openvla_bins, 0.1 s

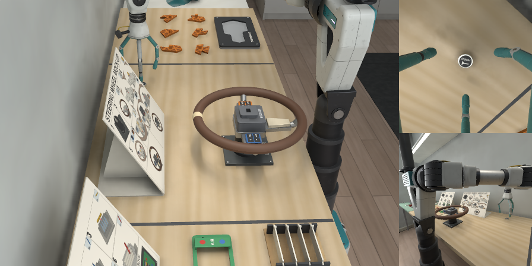R -224 -234 1863, -2 82 57, -13 -57 81, 113, tips 0 -63 199, 54 31 199, -54 32 200. Base. Camera 957, 2 -82 -58

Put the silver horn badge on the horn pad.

128 133 132 128 128 128 152 128 134 129 124 126 129 131 126 128 128 128 128
